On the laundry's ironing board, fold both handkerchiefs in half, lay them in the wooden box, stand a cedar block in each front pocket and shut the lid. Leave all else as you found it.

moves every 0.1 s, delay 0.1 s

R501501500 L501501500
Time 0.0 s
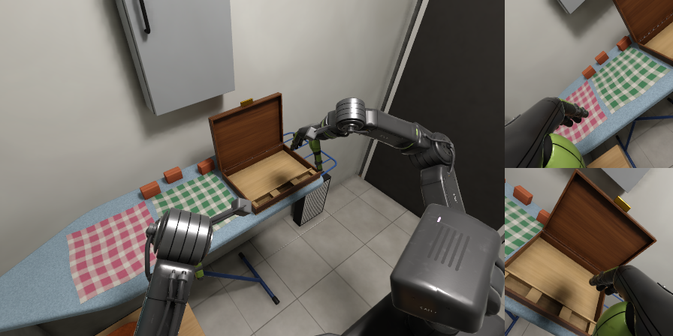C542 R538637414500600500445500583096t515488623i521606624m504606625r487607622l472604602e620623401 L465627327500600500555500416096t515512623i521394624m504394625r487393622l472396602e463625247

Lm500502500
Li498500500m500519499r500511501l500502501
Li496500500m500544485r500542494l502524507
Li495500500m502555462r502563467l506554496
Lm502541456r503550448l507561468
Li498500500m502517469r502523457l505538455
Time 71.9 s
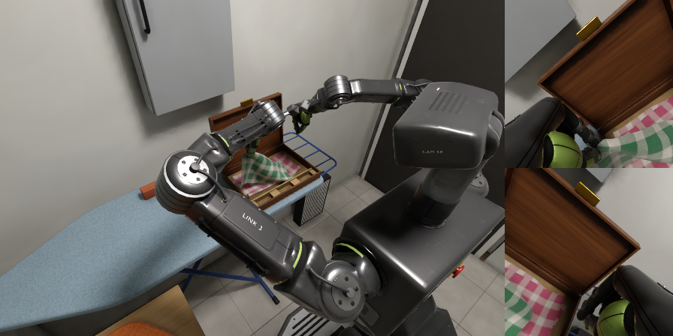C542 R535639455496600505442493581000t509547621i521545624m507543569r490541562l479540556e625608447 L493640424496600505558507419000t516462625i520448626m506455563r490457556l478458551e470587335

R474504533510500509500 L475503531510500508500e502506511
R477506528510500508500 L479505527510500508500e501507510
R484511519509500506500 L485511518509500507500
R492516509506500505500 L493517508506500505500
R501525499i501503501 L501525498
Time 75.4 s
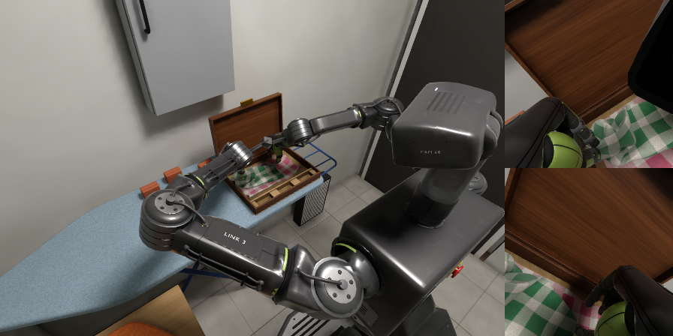C542 R514669450497600506453493588015t515525624i515567625m507544574r490540566l478540559e601621446 L486667424520597512551500414000t515461625i520448626m506455563r490457556l478458551e459605327

hold
hold
hold
hold
L501501500500501500500
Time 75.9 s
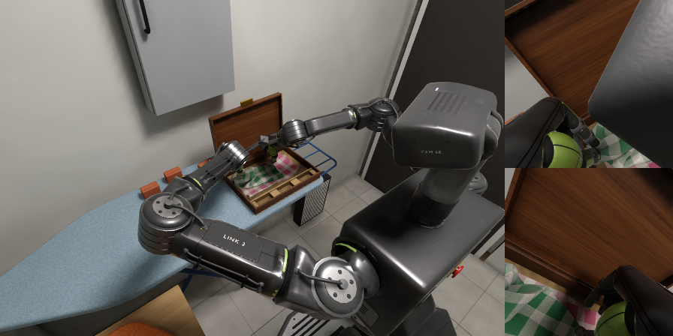C542 R512669450496600507454492588016t515525624i515567625m507544574r490540566l479539560e600621446 L486666425521597513551500414000t515461625i520448626m506455563r490457556l478458551e459605327

hold
R500503500
R500506501500501500500
R499511501
R498515502
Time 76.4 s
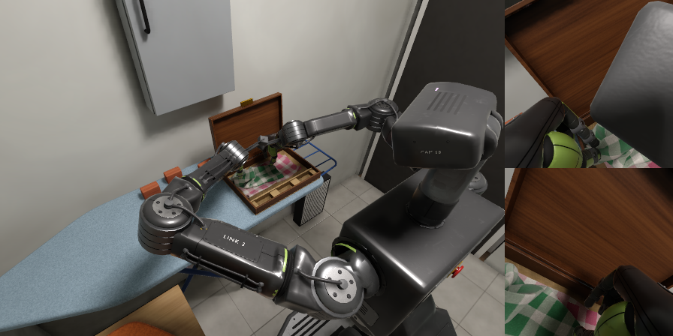C542 R512671450497600507455493589016t515525624i515567625m507544574r490540566l479539560e599622446 L486666425522597513550500413000t515461625i520448626m506455563r490457556l478458551e459605327

R499516502
R500515501
R500512500501500501500
R501508500
R501505499
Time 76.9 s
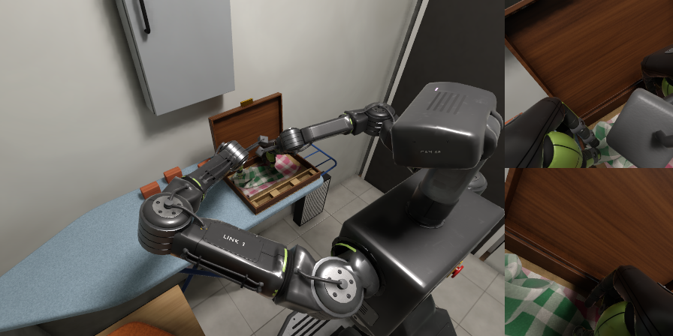C542 R511678451496600507455492589016t515525624i515567625m507544574r490540566l479539560e599626445 L486666425522597513550500413000t515461625i520448626m506455563r490457556l478458551e459605327

hold
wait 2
Rt500501500
hold
R501502500498500499500
R501502501494500497500t500502500
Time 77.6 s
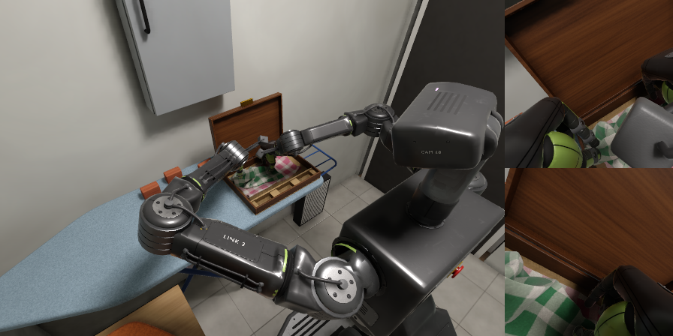C542 R511679451497600506455493589015t515526624i515567625m507544574r490540566l479539560e598626445 L486666425522597513550500413000t515461625i520448626m506455563r490457556l478458551e459605327

R501502500494500497500t500505500i500496500
R501502499497500498500
R502501498t500505500
R503501498t500505500i500496500
R503501498t500505500i500496500
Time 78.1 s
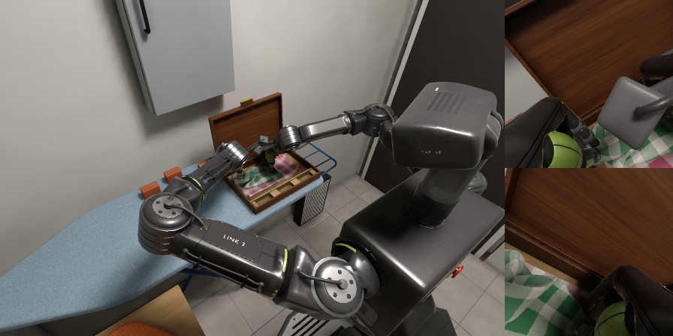C542 R511679450500600500455500589008t515531625i515563625m507544574r490540566l479539560e598626445 L486666425522597513550500413000t515461625i520448626m506455563r490457556l478458551e459605327

R503501497t500505500i500496500
R503501497t500505500i500496500
R503501497t500505500i501496500
R503501496t500505500i501496500
R503501496t500505500i501495500
